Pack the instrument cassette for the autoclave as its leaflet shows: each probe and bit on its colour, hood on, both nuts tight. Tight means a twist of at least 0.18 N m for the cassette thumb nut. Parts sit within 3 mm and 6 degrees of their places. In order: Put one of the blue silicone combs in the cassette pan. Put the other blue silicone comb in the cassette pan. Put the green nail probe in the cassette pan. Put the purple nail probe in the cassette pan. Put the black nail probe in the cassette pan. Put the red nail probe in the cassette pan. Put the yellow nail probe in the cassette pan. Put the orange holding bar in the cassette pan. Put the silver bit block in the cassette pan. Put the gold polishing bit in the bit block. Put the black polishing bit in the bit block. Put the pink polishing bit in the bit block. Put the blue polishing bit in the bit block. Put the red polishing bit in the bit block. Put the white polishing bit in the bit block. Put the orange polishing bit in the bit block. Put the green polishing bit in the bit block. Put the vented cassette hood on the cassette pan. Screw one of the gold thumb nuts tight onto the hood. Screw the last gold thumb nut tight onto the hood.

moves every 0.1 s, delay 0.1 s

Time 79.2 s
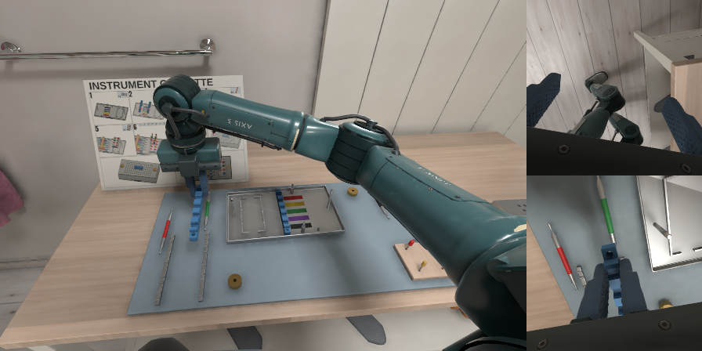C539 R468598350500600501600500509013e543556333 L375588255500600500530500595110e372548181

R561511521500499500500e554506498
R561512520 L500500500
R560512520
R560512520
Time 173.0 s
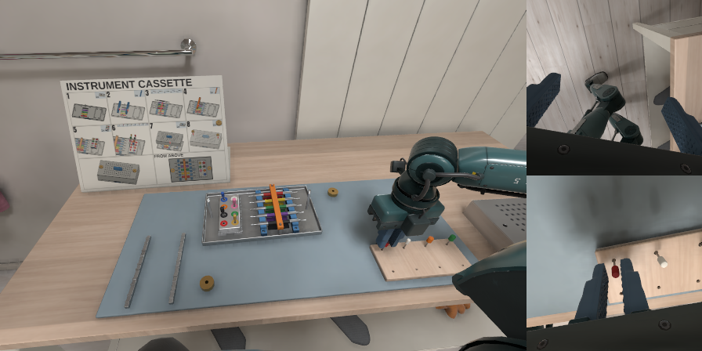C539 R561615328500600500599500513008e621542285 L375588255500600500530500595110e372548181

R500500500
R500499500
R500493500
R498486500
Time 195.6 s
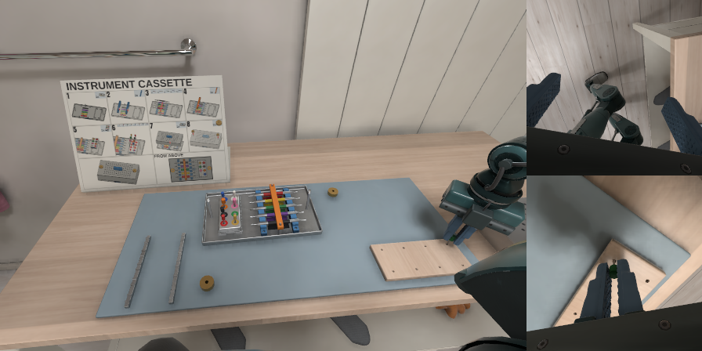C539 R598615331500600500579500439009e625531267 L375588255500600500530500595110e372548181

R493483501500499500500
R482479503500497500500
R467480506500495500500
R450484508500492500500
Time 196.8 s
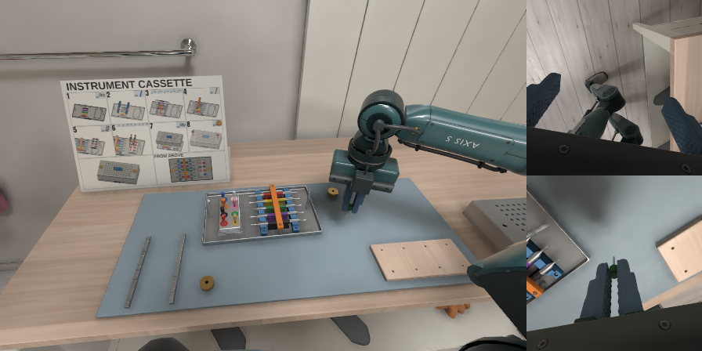C539 R535601341501600500597499476009e603553311 L375588255500600500530500595110e372548181

R435496510500486501500
R436495510501487500500
R435495510501487500500
R435495510501488501500
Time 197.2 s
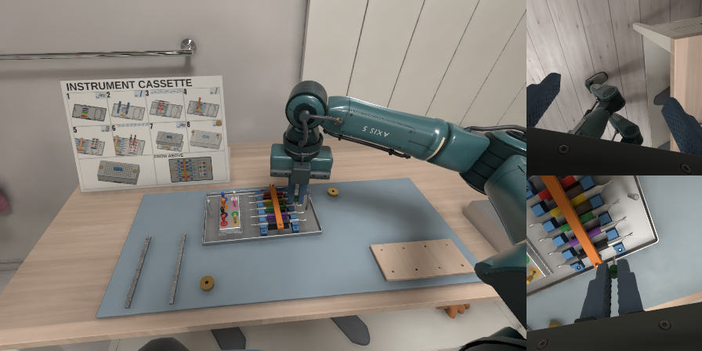C539 R507599346501600501600499497009e578558327 L375588255500600500530500595110e372548181

R439498510500489501500
R444502509501491501500
R455508507501494501500
R471513505501496500500
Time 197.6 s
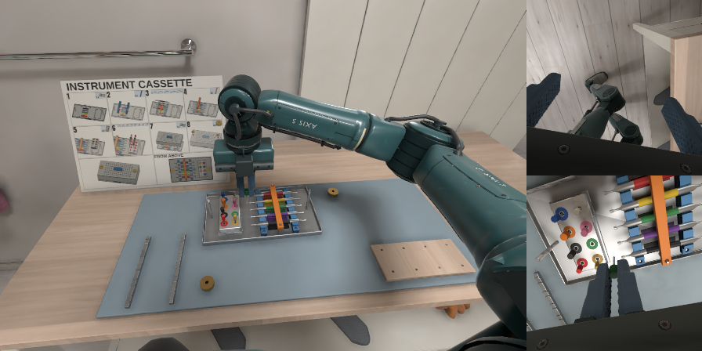C539 R483599349500600501599499510009e555558333 L375588255500600500530500595110e373548181

R486513503
R495507501500499501500
hold
hold
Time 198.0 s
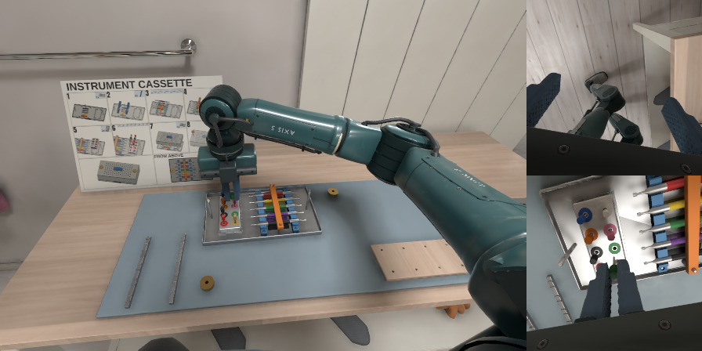C539 R479603350500600501599500512009e551559332 L375588255500600500530500595110e372548181

hold
R501511501499500500500
R501521502498500499500
R501519501
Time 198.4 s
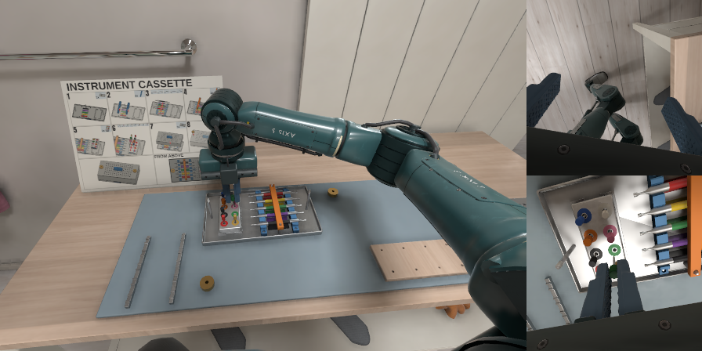C539 R479607350500600500599500512009e551561332 L375588255500600500530500595110e372548181

R500511500
R500511500
R500514501
R500510500
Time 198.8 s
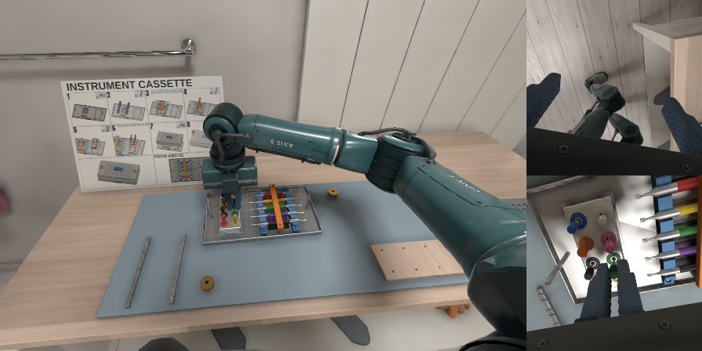C539 R479613350501600500599499513009e551564331 L375588255500600500530500595110e372548181

hold
R500501500
hold
R500501500500500500510
R500501500500500500506
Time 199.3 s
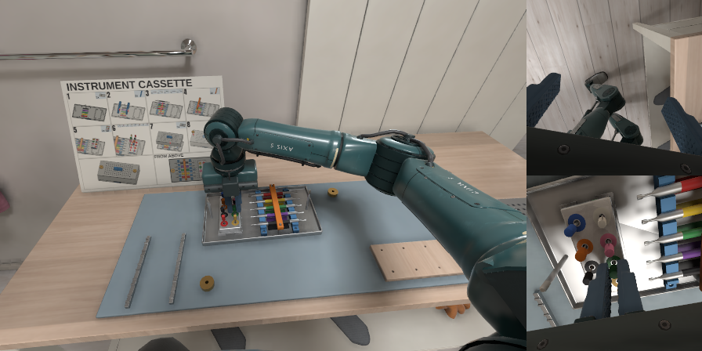C539 R479614350501600500599499512011e551564331 L375588255500600500530500595110e372548181

hold
hold
R500499500
R500492500
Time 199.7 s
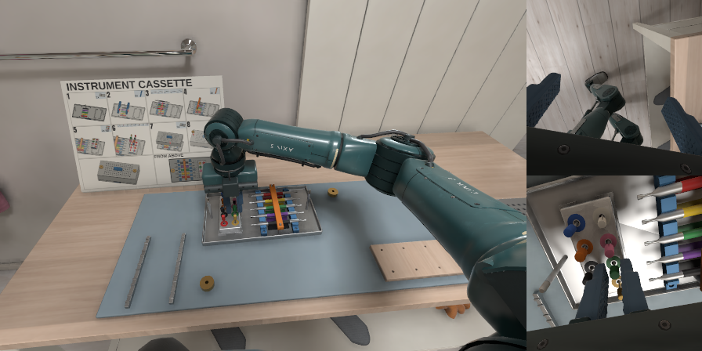C539 R479614350501600500599499512015e551564331 L375588255500600500530500595110e372548181

R502484500500501500513
R514480499500503500500
R529479498500505500500
R546483498500509501500
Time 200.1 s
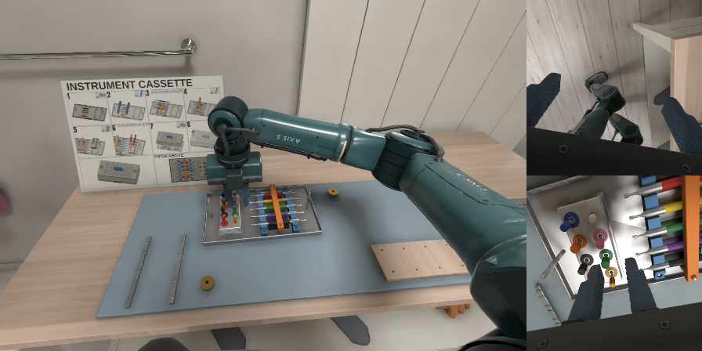C539 R485606350500600500600500508028e557561332 L375588255500600500530500595110e373548181

R559489497500512500500
R566495496499513500500
R567497496499514500500
R567497496499516500500
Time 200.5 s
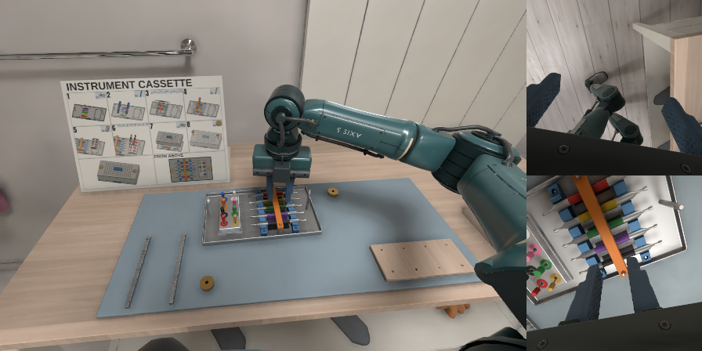C539 R512602349500600500599500489028e583559324 L375588255500600500530500595110e372548181

R568497496500518499500
R567497495500518499500
R567497496499518500500
R567497496499519500500
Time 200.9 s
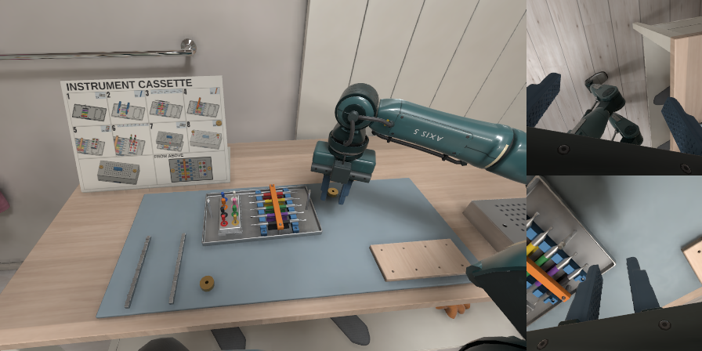C539 R542601347500600500593500462028e606553308 L375588255500600500530500595110e372548181

R566497496500520500500
R567497496500520499500
R567497496500520499500
R566497496500520500500
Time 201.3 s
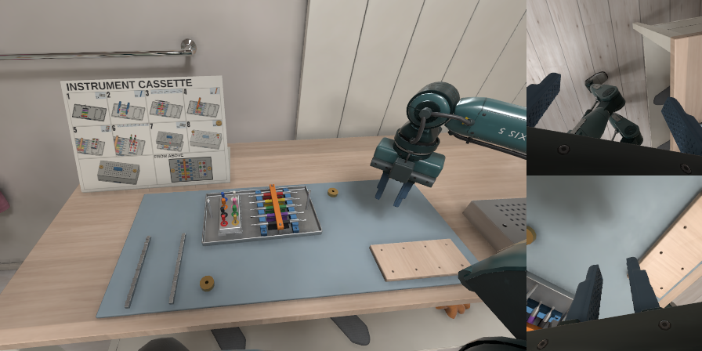C539 R571600345500600500577500436028e620542288 L375588255500600500530500595110e372548181

R567497496500520500500e513483463
R567496496500519500500e509486466
R566496497500519500500
R567497496500519499500
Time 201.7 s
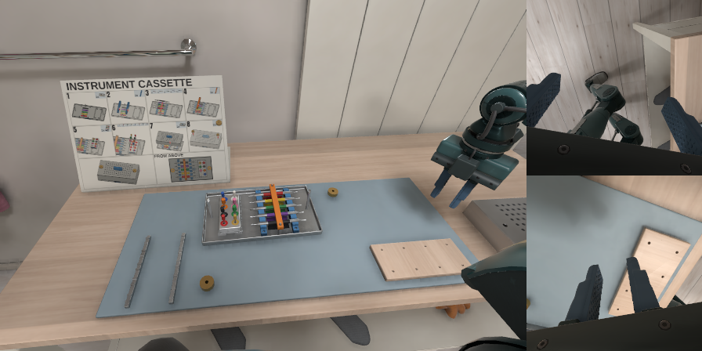C539 R601598344499600500555500416028e624535273 L375588255500600500530500595110e372548181

R567497496500518499500
R567497496500517499500
R566497496500516500500e501501496
R566497496500515500500
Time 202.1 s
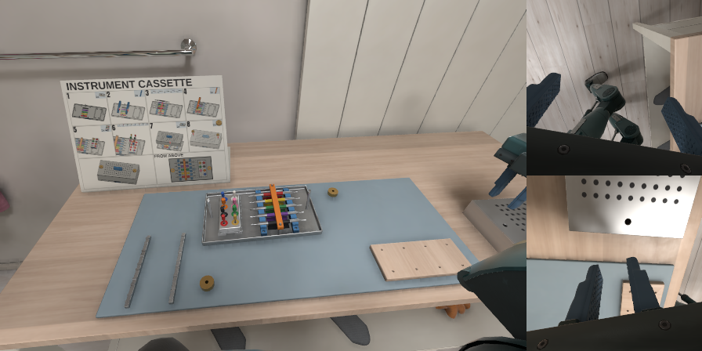C539 R630597342499600500531500405028e625533268 L375588255500600500530500595110e372548181

R565498496500514499500
R561503496500512499500
R553507497500510499500
R537512498500507499500
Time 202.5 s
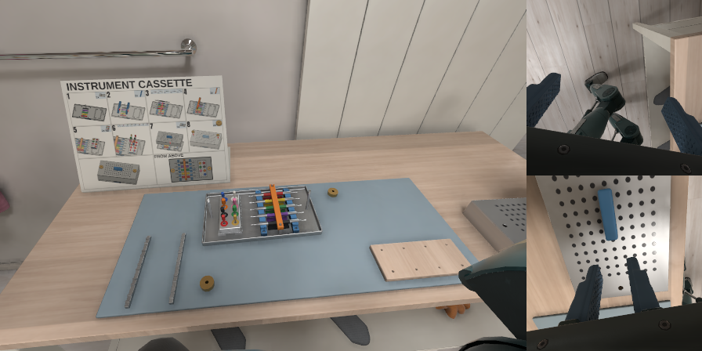C539 R657597341499600500512500401028e624535273 L375588255500600500530500595110e372548181

R522514500500504499500
R510510501500502499500
hold
hold
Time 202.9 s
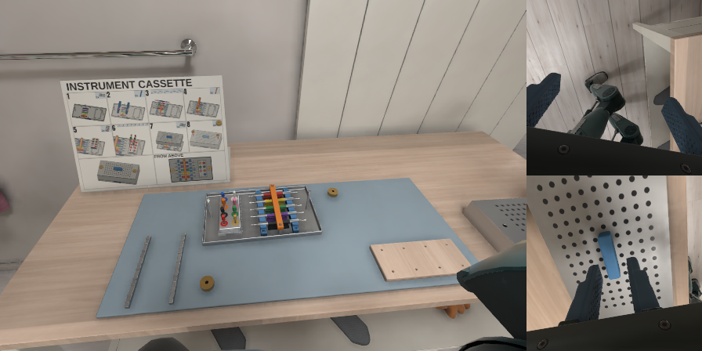C539 R663602340500600500508500400028e623537277 L375588255500600500530500595110e372548181

hold
R499511503
R499522506
R499522505
